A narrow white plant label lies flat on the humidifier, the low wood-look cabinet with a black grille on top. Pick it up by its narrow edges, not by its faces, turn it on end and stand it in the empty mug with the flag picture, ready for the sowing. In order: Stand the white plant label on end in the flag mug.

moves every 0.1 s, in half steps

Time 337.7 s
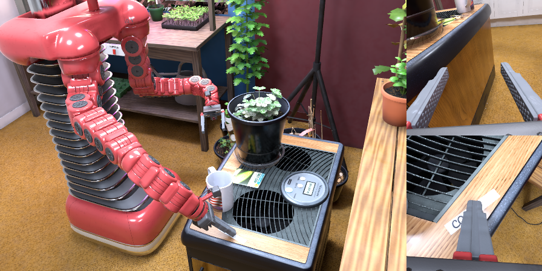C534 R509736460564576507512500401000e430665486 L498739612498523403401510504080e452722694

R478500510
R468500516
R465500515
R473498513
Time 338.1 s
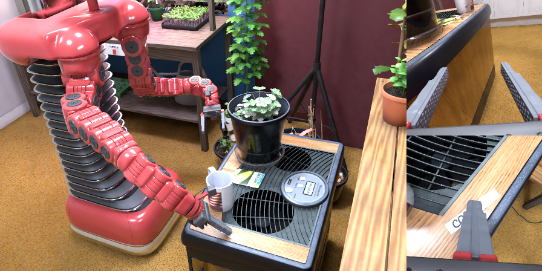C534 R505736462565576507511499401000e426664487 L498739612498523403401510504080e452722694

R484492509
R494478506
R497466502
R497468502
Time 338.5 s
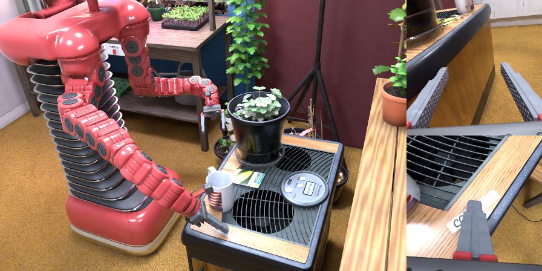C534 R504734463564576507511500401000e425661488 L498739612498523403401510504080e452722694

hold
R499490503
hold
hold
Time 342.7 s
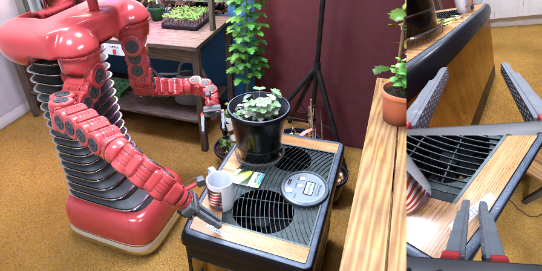C534 R498728464564577504507500400020e418659491 L498739612498523403401510504080e452722694

R501444440500524500540e503470489
R500460436500526500540e505482488
R499478445500524500538e504494491
R500490468500516500500e507494496
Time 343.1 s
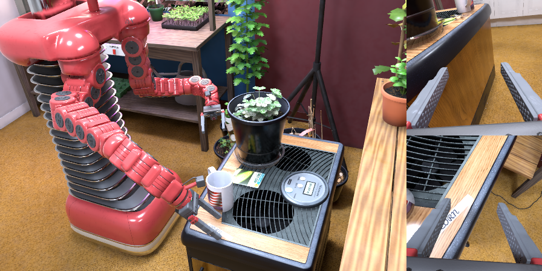C534 R498722454564577496494500400078e418655489 L498739612498523403401510504080e452722695

hold
hold
R497498499
hold
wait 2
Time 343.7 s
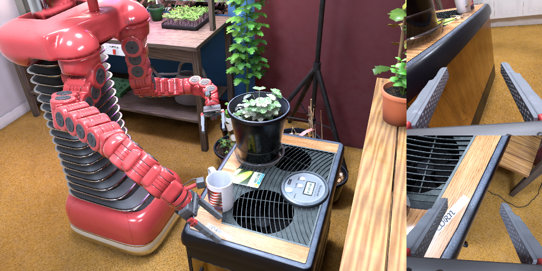C534 R498722453564577495491500400080e419655489 L498739612498523403401510504080e452722695

R498514501
R498532501
R498552501
R498562501499502498500
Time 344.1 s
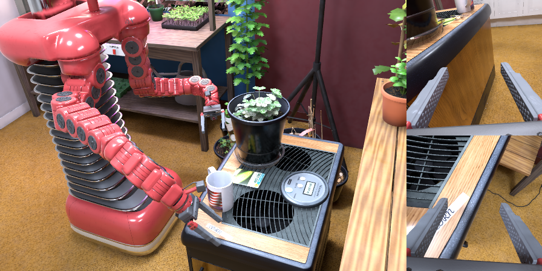C534 R498726453564577495491500400080e419657488 L498739612498523403401510504080e452722695

R498556501
R498544501
R498528501
R501516502
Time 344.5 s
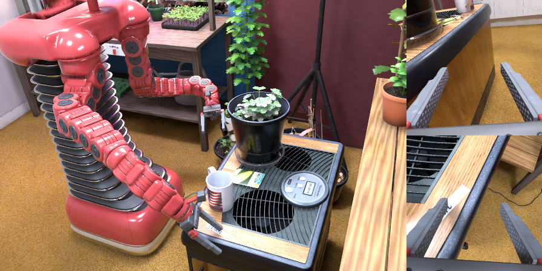C534 R498735453564576494491500400080e420663488 L498739612498523403401510504080e452722695

R500506500
hold
hold
R490500506
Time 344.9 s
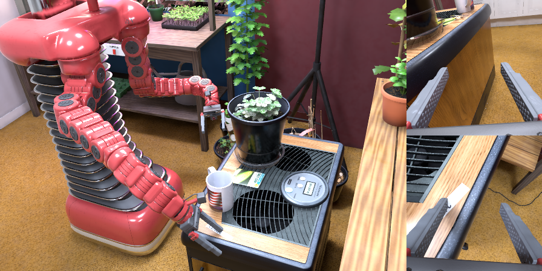C534 R498736453565576494490500400080e420664488 L498739612498523403401510504080e452722695

R478500510
R469500515
R465500515
R475498512
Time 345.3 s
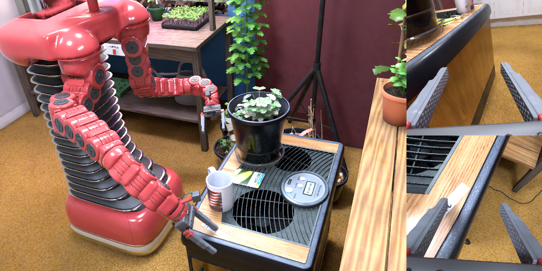C534 R495736454565576494490500400080e416663489 L498739612498523403401510504080e452722694

R484494509
R493480504
R498466501
R498466501
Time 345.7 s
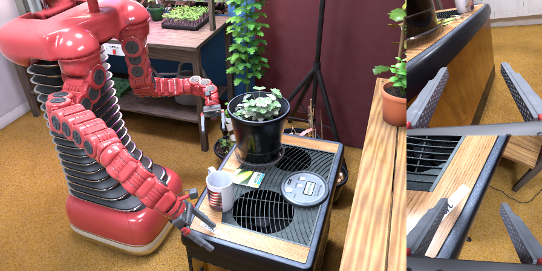C534 R493733455564576494490500400080e414662491 L498739612498523403401510504080e452722695

hold
R498490501
hold
hold
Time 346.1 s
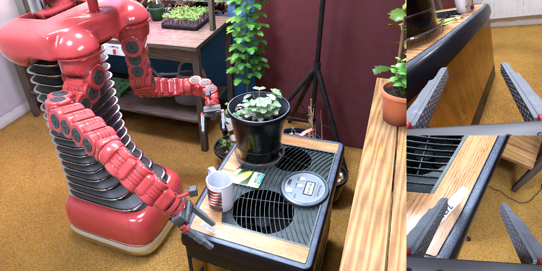C534 R493731455564576494490500400080e414660491 L498739612498523403401510504080e452722695

R501496502529534498500e506496499
R501496502559568494500
R500496500583596492500e506486499
R498498501590608493500e507490501
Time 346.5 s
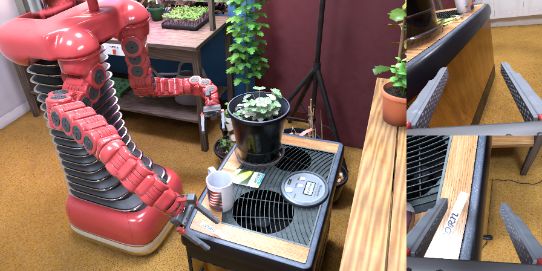C534 R493731455565576494457530415080e415658490 L498739612498523403401510504080e452722694

R497498499592610492500e503500498
R498498501592610492500e503498501
R498498501594612491500e500502500
R498496501587604492500e502500499
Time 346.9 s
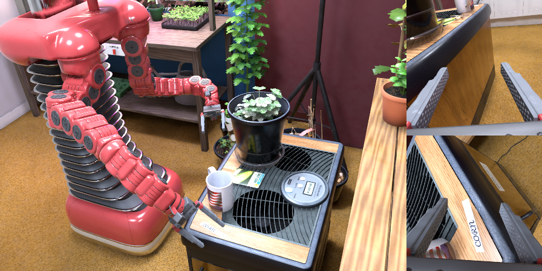C534 R493731455564576494424562480080e415658490 L498739612498523403401510504080e452722694

R498492501e497504499
R498484501522526499500e494500501
R498478501491490500500e491504500
R501474502476472502500
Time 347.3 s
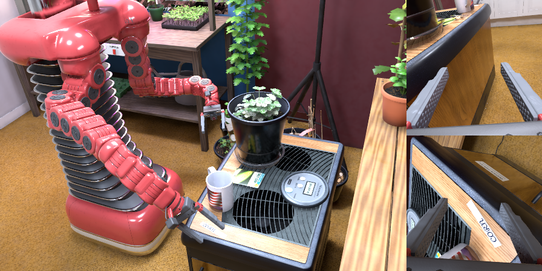C534 R493729455564576494423564501080e414658491 L498739612498523403401510504080e452722694

R501472502470464503500
R501474502469460502500e498494497
R500478500467460502500e505484497
R500480500467460502500e505476502
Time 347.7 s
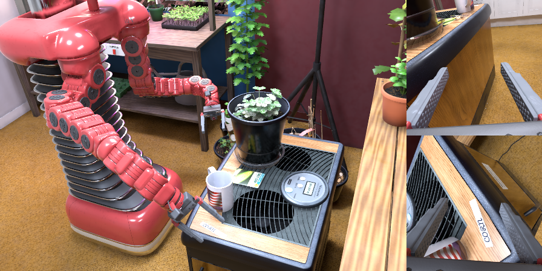C534 R493726455564576494425561473080e413657491 L498739612498523403401510504080e452722694

R500482500467460502500e509476500
R500482500467460502500e507478501
R500482500467460502500
R501486502467460502500
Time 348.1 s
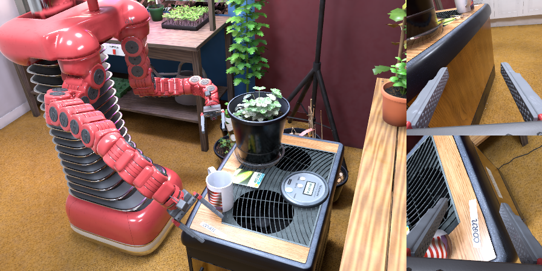C534 R493723455564576494433552446080e414654491 L498739612498523403401510504080e452722694

R501488502467460502500
R501490502467462502500
R500492500467462502500
R500494500467462502500
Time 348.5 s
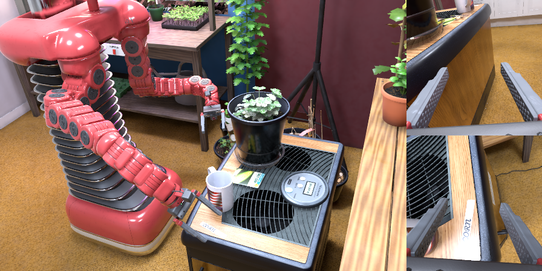C534 R493722455564577494445540427080e414654491 L498739612498523403401510504080e452722694

R500494500467460502500
R500494500467460502500
R498494501467460502500
R499496503467460502500
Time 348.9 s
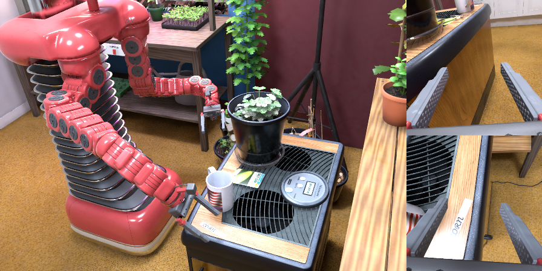C534 R493721455564577494466522409080e413656491 L498739612498523403401510504080e452722694

R499498503467460502500
R500500500469462502500
R500500500471466502500
R500498500476472502500
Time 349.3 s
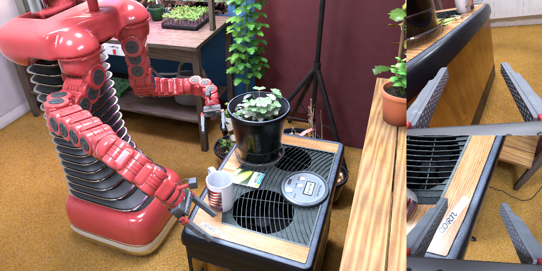C534 R493722455564577495486505401080e412658490 L498739612498523403401510504080e452722694

R498496501485482502500
R498496501
hold
hold
hold
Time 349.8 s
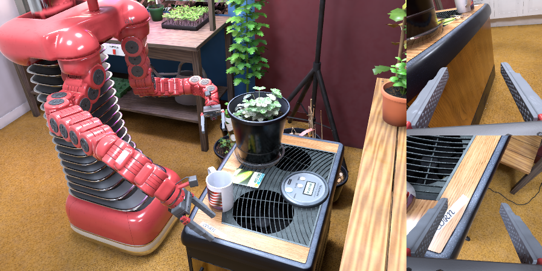C534 R493722455564577495492500400080e412659490 L498739612498523403401510504080e452722694

R499514503
R499532503
R499552503
R500562500e511528496
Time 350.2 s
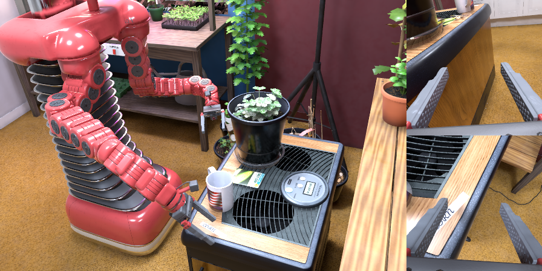C534 R494727455564577495492500400080e413661490 L498739612498523403401510504080e452722694

R500558500e511522496
R498546501e511514496
R499528503497500499500e511504499 Le501506497
R498516501e507498501
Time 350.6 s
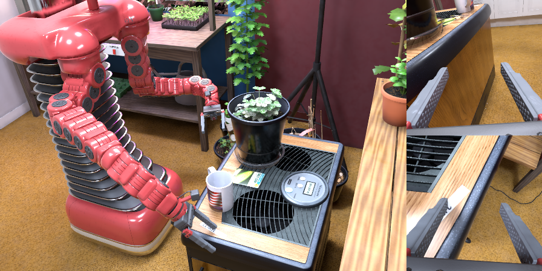C534 R494735455565576495492500400080e415664490 L498739612498523403401510504080e452722694

hold
hold
hold
hold
R503500510
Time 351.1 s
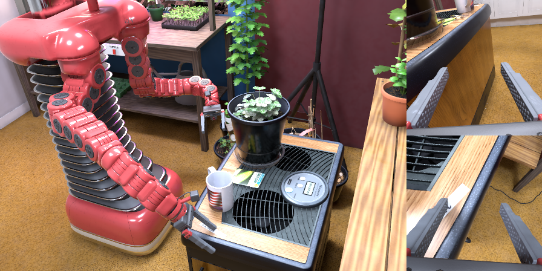C534 R493736455565576495491500400080e415664490 L498739612498523403401510504080e452723694

R508500518
R514500529e518488515
R512500530e523476517
R507498521e526468513
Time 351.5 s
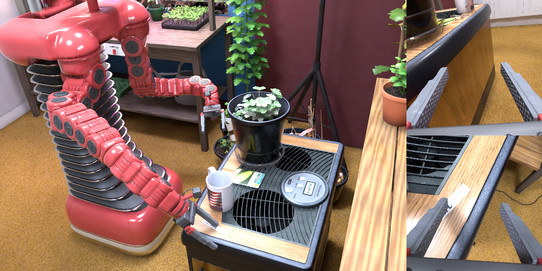C534 R495736459565576495492500400080e416662491 L498739612498523403401510504080e452723694

R501494511e521470509
R501480506e525458509
R503466501500500500500e519460505
R501468497e513468502
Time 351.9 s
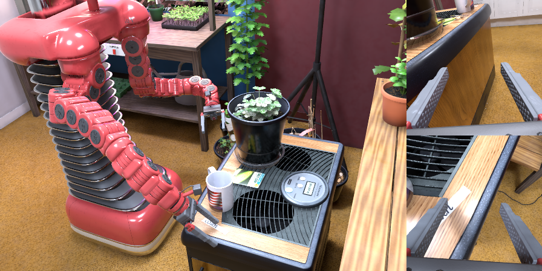C534 R495733459564576495491500400080e420656493 L498739612498523403401510504080e452723694

Re504486500
hold
R499496503
hold
hold
